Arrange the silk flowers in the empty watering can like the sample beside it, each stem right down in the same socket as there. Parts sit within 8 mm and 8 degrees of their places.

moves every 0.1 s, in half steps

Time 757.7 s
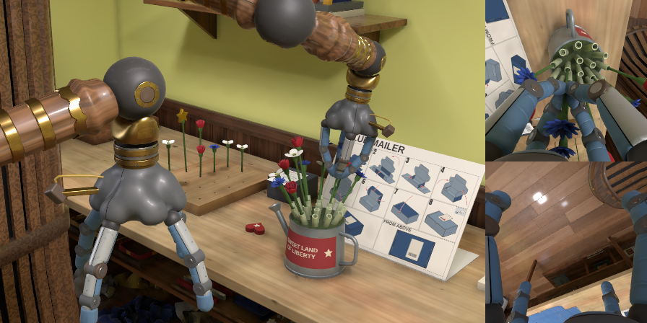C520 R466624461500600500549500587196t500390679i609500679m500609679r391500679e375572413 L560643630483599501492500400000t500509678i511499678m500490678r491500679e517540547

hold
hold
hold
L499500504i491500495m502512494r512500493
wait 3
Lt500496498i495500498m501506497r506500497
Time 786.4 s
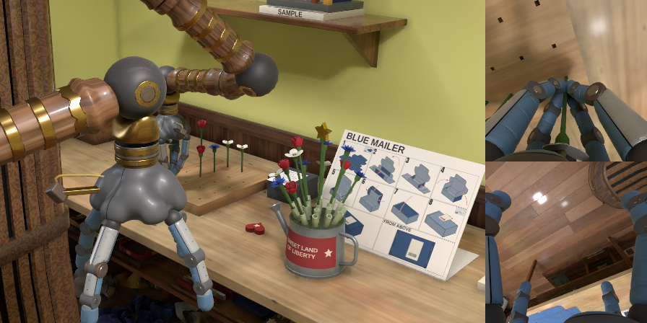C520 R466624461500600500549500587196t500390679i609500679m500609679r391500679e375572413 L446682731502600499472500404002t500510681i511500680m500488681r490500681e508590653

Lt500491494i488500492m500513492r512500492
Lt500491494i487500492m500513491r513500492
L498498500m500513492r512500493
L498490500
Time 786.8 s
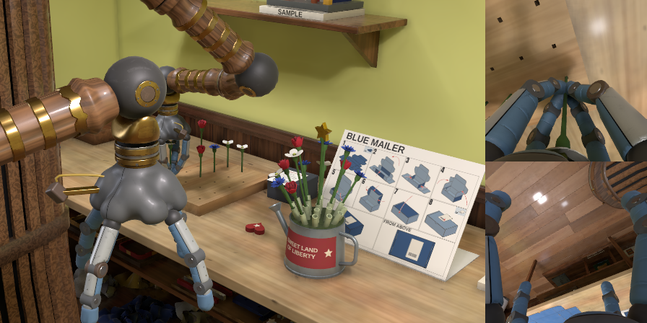C520 R466624462500600500549500587196t500390679i609500679m500609679r391500679e375572413 L446683731502600499472500404000t500509679i510500679m500489679r490500679e508590653

L498480500
L496468501e511484504
L496460501e513482505
L498456500e513484503
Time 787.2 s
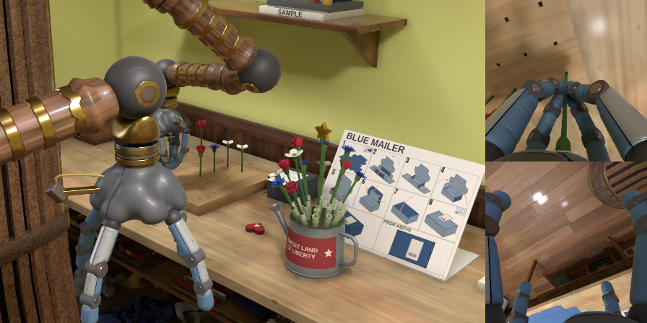C520 R466624462500600500549500587196t500390679i609500679m500609679r391500679e375572413 L446676731502600499472500404000t500509679i510500679m500489679r490500679e510587654

L496460499e513488501
L498474498
hold
hold
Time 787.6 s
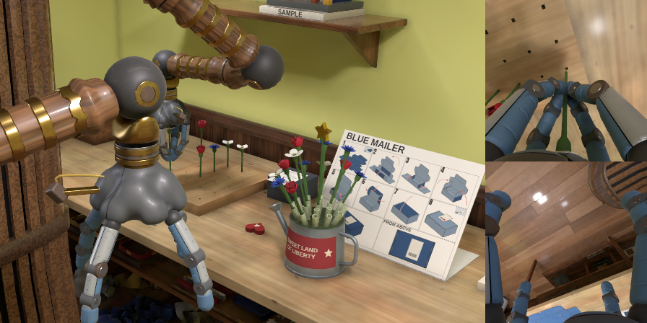C520 R466624462500600500549500587196t500390679i609500679m500609679r391500679e375573413 L446671731502600499472500404000t500509679i510500678m500489679r490500679e512585655

hold
L501476496502498502500
L508450488503498503500
L522434471505500505500
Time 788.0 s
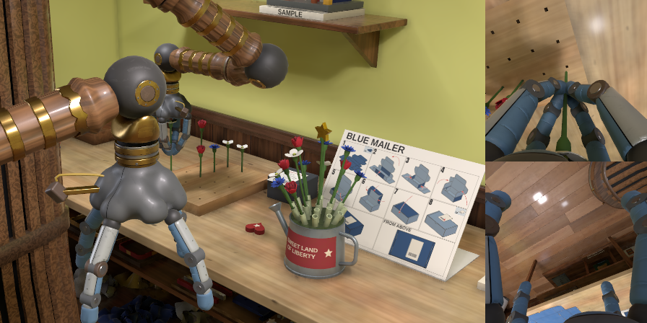C520 R466624462500600500549500587196t500390679i609500679m500609679r391500679e375573413 L447664729500600501473501404000t500509679i510500678m500489679r490500679e514584652

L537430453505500505500e550468430
L550430440505500505500e555460414
L555434433505500505500e552460401
L556440429505500505500e546460392
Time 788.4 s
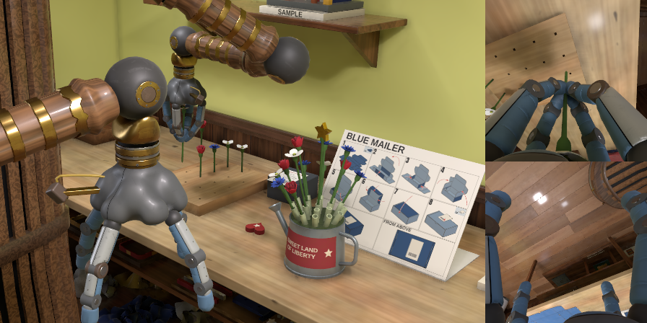C520 R466624461500600500549500587196t500390679i609500679m500609679r391500679e375572413 L459649716496600507473505404000t500509679i510500678m500489679r490500679e525577634

L558444428505500505500e541456387
L560446428503500505500t500492496m501513493e532456381
L562448425503500503500e524450376
L562450425505502503500e515446372
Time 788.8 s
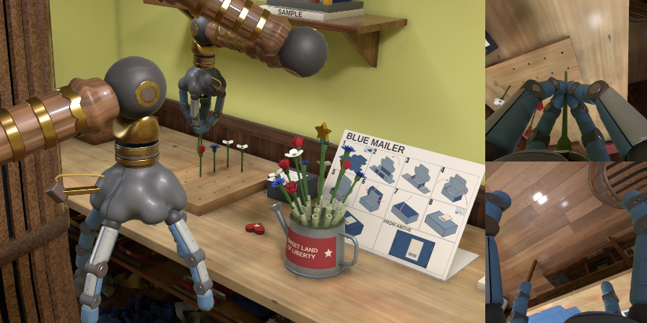C520 R466624461500600500549500587196t500390679i609500679m500609679r391500679e375572413 L472637700493599511472509404000t500509679i510500678m500489679r490500679e532567608

L561452423505502503500e506444368
L561452423505500503500e496442366
L561454423505500503500e483440365
L561456423505502503500e471440365
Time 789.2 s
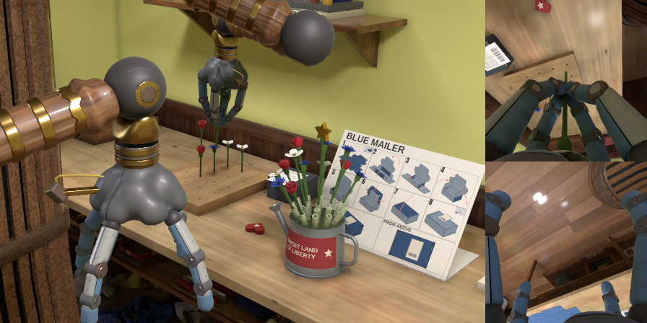C520 R466624461500600500549500587196t500390679i609500679m500609679r391500679e375572413 L486627682491598516471513405000t500509679i510500678m500490679r490500679e531555579

L561456423507502503500e458438364
L559456424507500503500
L559456422506500501500
L561458421506502501500
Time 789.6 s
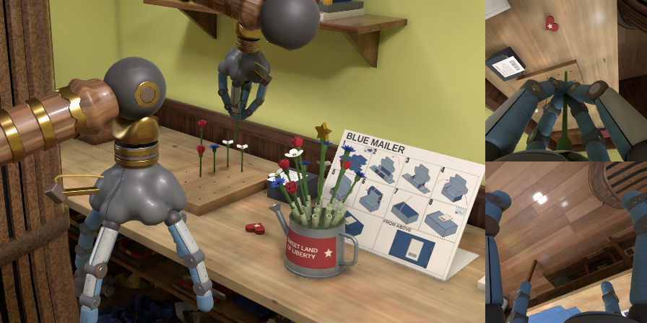C520 R466624461500600500549500587196t500390679i609500679m500609679r391500679e375572413 L500617665490597522470518406000t500509679i510500678m500490679r490500679e520542551

L561458421506502501500
L559460422506502501500e417450401
L558462420506502499500e413454410
L560464419508502498500e409460419
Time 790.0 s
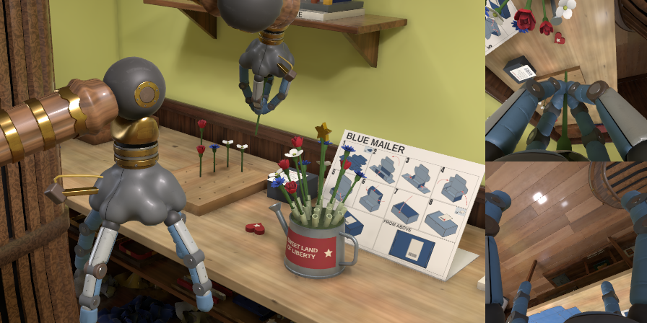C520 R465624461500600500549500587196t500390679i609500679m500609679r391500679e375572413 L513608647490596528469523408000t500509679i510500678m500490679r490500679e502531529

L562468419508502498500e412470433
L562474419508502498500e414482441
L564480419508502498500e420492452
L564492417508502498500e426502461
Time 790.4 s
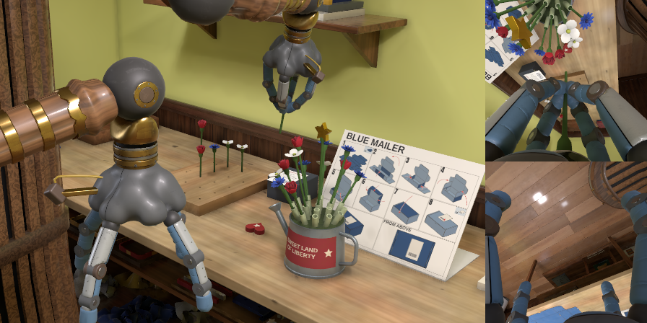C520 R465624461500600500549500587196t500390679i609500679m500609679r391500679e375573413 L528602628492593535468530410000t500509679i510500678m500490679r490500679e483526516

L564504419507502496500e436510471
L562522425507502496500i489499493m502513492e451524482
L557538434507502496500e465534491
L550558446506502499500e477544497
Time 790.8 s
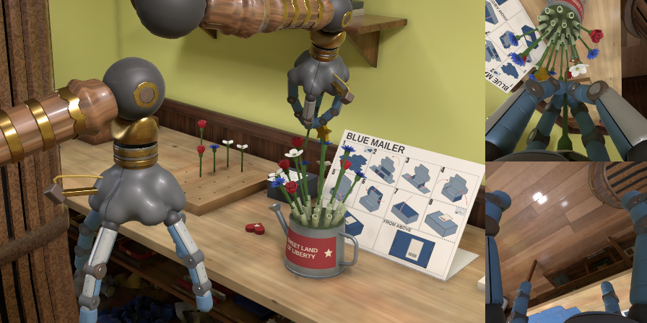C520 R465624461500600500549500587196t500390679i609500679m500609679r391500679e375572413 L541608612494591541467537413000t500509679i510500678m500490679r490500679e472531512

L543574454504500499500e486550503
L532590469504500499500e496554509
L521600483502500500500e501560514
L512600497500500500500e508558519
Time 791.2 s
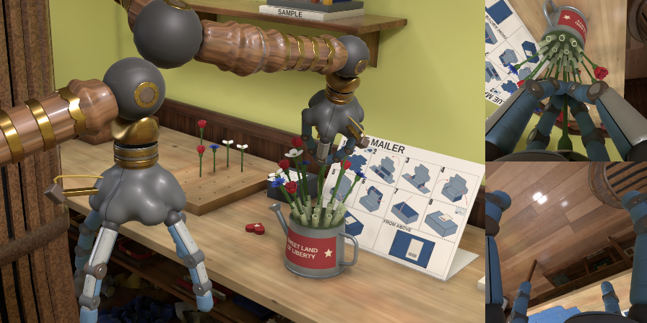C520 R465624461500600500549500587196t500390679i609500679m500609679r391500679e375573413 L548629605493589544467540414000t500509679i510500678m500490679r490500679e470543513

L506592509500498500500e512552520
L501574514e512540518
L497552515498500500500
L496526511
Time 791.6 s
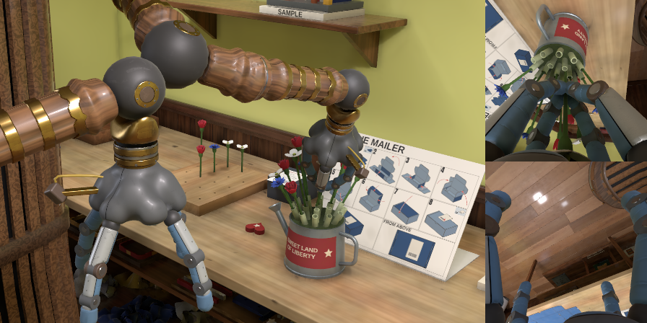C520 R465624461500600500549500587196t500390679i609500679m500609679r391500679e375572413 L548643607491589545468540414000t500509679i510500678m500490679r490500679e472552517

hold
hold
hold
hold
L501500504
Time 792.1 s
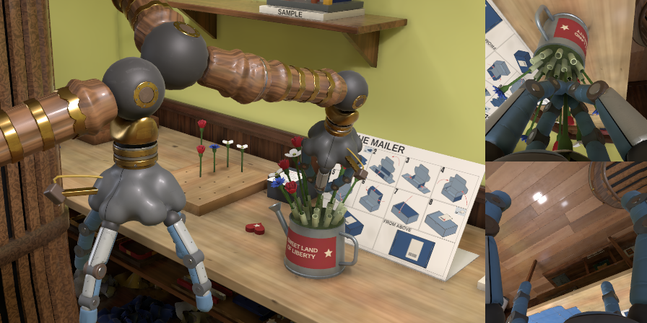C520 R465624461500600500549500587196t500390679i609500679m500609679r391500679e375572413 L548643607492589544468540414000t500509679i510500678m500490679r490500679e472553517

L501500506
L503500505
Li489499494m500512493r512501493
L499500504
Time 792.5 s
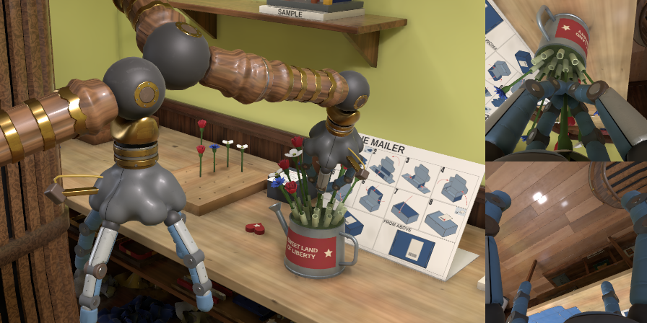C520 R465624461500600500549500587196t500390679i609500679m500609679r391500679e375572413 L548644607492589544468540414000t500509679i510500678m500490679r490500679e473553518

hold
hold
L501506506
L502512508
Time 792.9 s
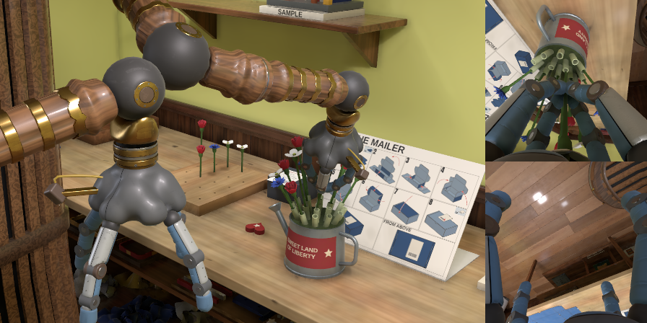C520 R465624461500600500549500587196t500390679i609500679m500609679r391500679e375572413 L549644608492589544468540414000t500509679i510500678m500490679r490500679e473553518

L500514508
L500514508
L498510509
L496506509
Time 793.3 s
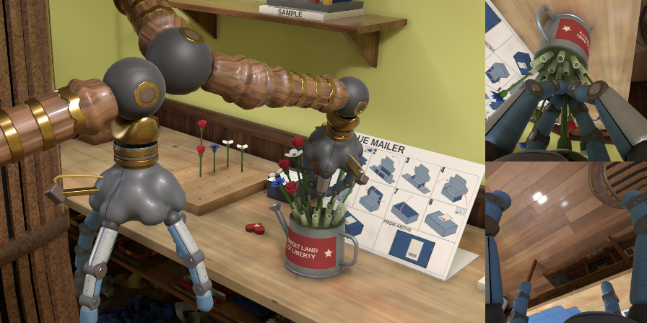C520 R465624461500600500549500587196t500390679i609500679m500609679r391500679e375572413 L549647609492589544468540414000t500509679i511500678m500490679r490500679e474555519

L495504513500500502500
L492506520
L491510524
L491512524
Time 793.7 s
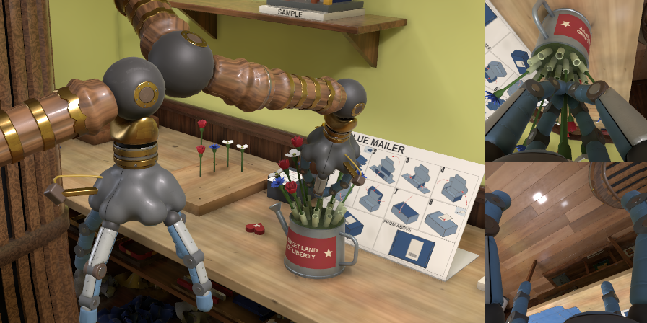C520 R465624461500600500549500587196t500390679i609500679m500609679r391500679e375572413 L547649612491589544468540414000t500509679i510500678m500490679r490500679e475557520

L494514520500498502500
L495514513e510508508
L498510509502500502500e505504503
L499504504t501492495m501513492
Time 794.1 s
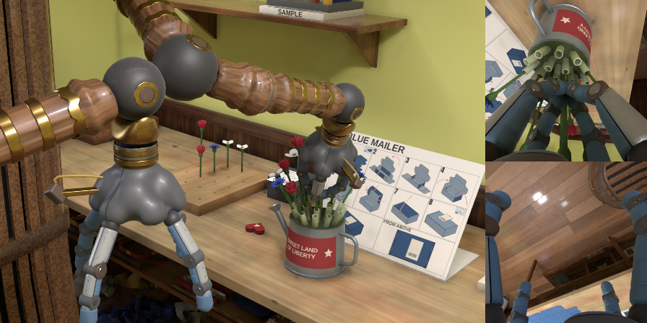C520 R465624461500600500549500587196t500390679i609500679m500609679r391500679e375572413 L546651615490589545468540414000t500508679i510500678m500489679r490500679e476558521

hold
hold
Lt501494497i492500496m501510494r509500495
Lt500498499i497500499m500504498r503500498
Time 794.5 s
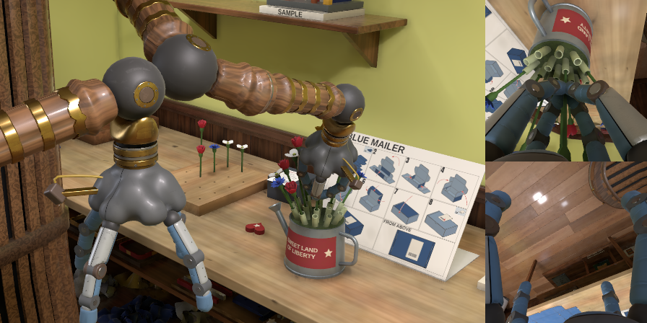C520 R465624461500600500549500587196t500390679i609500679m500609679r391500679e375573413 L546651615490589545468540414000t500508679i510500678m500489679r490499679e476558521

Lt500501500i501500500m500499500r499500500
Lt500501500m500499500
Lt500502500i502500500m500499500r499500500
Lt500503500i503500500m500498500r498500500
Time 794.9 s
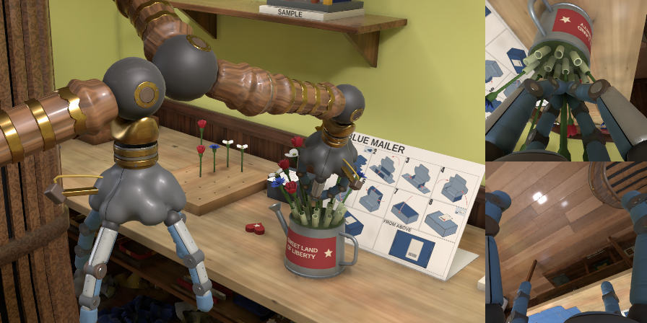C520 R465624461500600500549500587196t500390679i609500679m500609679r391500679e375573413 L546651615490588545468540414005t500510679i512500679m500486680r488499680e476558521

Lt500507500i506500500m500495499r494501499
Lt500510500i510500500m500491499r491501499
Li507500501m500494500
hold
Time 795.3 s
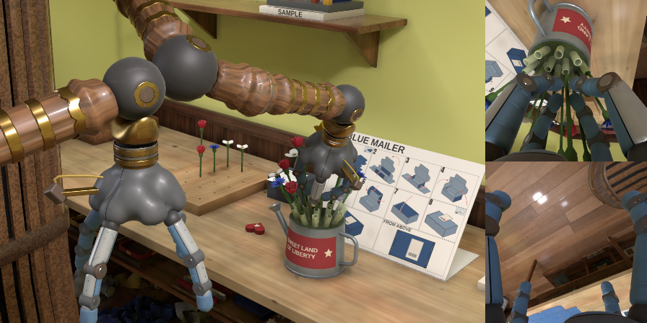C520 R465624461500600500549500587196t500390679i609500679m500609679r391500679e375573413 L546652615490588545468540414021t500520679i520500679m500480679r480500678e476559521

hold
hold
hold
hold
L498498500
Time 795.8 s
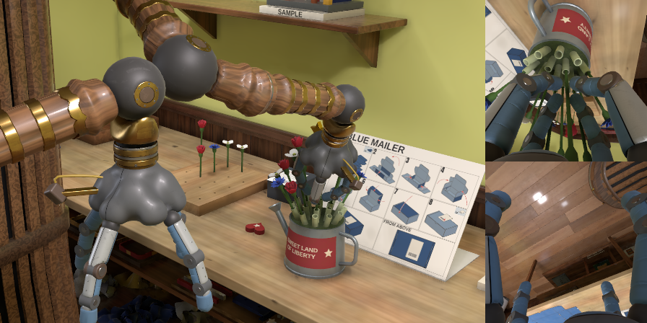C520 R465624461500600500549500587196t500390679i609500679m500609679r391500679e375573413 L546652615490588545468540414022t500521679i521500679m500479679r479500679e476559521

hold
L498500502
hold
hold
L507500486
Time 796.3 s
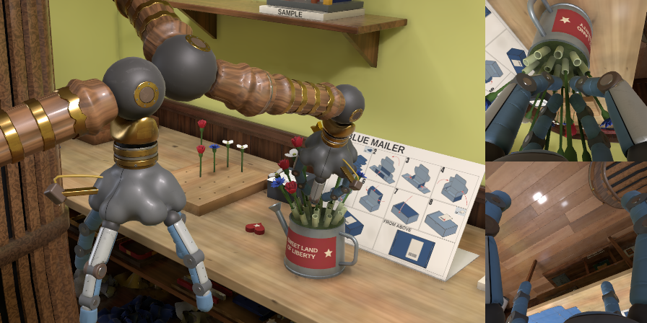C520 R465624461500600500549500587196t500390679i609500679m500609679r391500679e375573413 L546651614490588545468540414022t500521679i521500679m500479679r479500679e476559521

L518502468
L522500458
L522500458
L523498456
